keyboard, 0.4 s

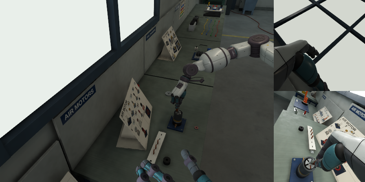R 248 840 1015, -4 100 -7, -77 -7 -64, 0, tips 21 46 153, 25 64 155, 9 56 79. L 65 403 280, -51 -17 84, 75 39 53, 119, tips 21 14 152, 30 -130 154, 6 -130 154. Base. Camera 1003, -1 58 82, 100 2 0

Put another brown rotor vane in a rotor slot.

R> f7 w1
